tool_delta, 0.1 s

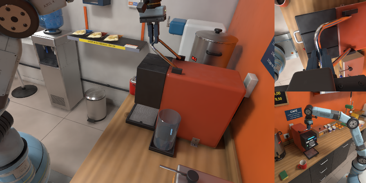R 85 208 680, 18 98 -6, 93 -19 -31, 12. Camera 1542, 4 57 82, 100 -7 0

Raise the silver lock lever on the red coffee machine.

R500524480488500500488
